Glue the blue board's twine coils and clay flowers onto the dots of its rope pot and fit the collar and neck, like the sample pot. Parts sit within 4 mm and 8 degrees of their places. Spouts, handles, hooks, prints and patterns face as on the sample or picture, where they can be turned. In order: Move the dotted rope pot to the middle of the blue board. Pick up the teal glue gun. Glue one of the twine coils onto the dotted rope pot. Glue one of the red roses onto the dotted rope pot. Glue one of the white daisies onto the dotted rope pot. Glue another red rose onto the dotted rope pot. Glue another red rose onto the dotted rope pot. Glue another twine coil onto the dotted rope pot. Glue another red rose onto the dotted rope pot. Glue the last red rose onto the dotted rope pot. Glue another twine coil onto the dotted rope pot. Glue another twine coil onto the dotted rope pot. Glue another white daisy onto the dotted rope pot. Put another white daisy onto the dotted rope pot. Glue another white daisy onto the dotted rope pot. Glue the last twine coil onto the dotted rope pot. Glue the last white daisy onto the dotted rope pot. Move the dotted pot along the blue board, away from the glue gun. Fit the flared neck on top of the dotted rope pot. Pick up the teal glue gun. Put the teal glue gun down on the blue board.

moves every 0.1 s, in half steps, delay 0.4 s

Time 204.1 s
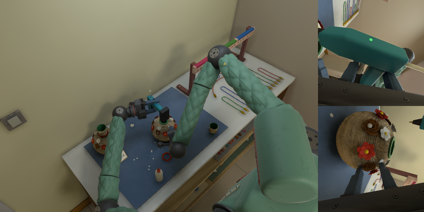C549 R512798459491546588466415541037e572689486 L495758474596500528496401513049e439778334

hold
R502498496
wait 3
R501498498
hold
R502498496
R504496493
R508492488
R512488486
R513486484 L500494496
R507482481497502501500 L489492490
R500476482494506504500 L476490481
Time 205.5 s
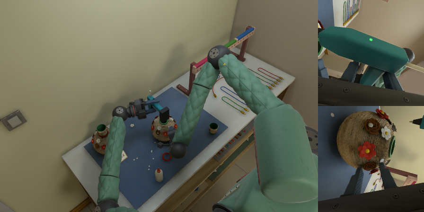C549 R512798458491546589466415540037e572690486 L495758474596500528496401513049e439778334

R490474484491508504500 L457486470
R485474486489508504500 L442480460e478486473
R474476489487508503500e511500505 L429476453e471482468
R464476495485510504497 L421474447e471482463
R453480499482512504500 L420474444e473484464
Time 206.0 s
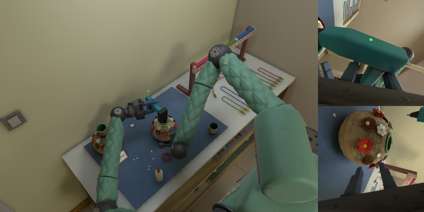C549 R514794454493548587468416544037e573688486 L491757472596500528496401513049e438777332

R444480505480512508500 L420472446e473482464
R432486511476514508500 L420474446e474482467
R424488518473516509500 L420474446e476482468
R419494524470518510500 L420472444e478480469
R420504529470520510500 L421472447e479478471
